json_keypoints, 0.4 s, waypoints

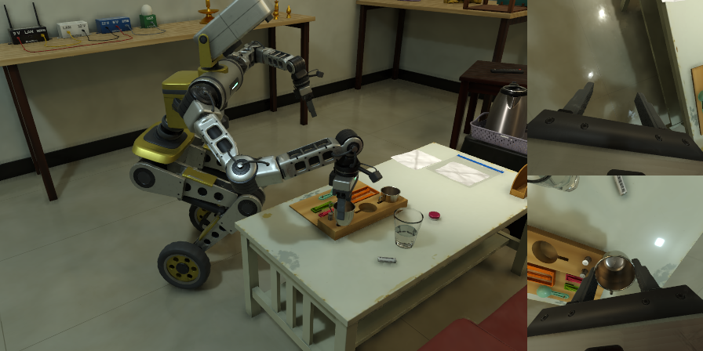R 506 -338 117, -1 0 -100, -23 -97 0, 59. L 356 329 173, 34 0 -94, 23 -97 8, 74. Base. Camera 491 -1382 780, -18 86 -47, 98 19 -3
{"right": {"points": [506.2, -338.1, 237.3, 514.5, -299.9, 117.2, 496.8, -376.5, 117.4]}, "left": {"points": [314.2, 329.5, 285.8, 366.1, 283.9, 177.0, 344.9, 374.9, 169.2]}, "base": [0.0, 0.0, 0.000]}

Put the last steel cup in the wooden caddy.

{"right": {"points": [549.1, -254.5, 236.2, 530.6, -223.5, 116.4, 566.3, -284.4, 116.0]}, "left": {"points": [314.2, 329.6, 285.7, 366.1, 284.0, 177.0, 344.9, 375.0, 169.1]}}
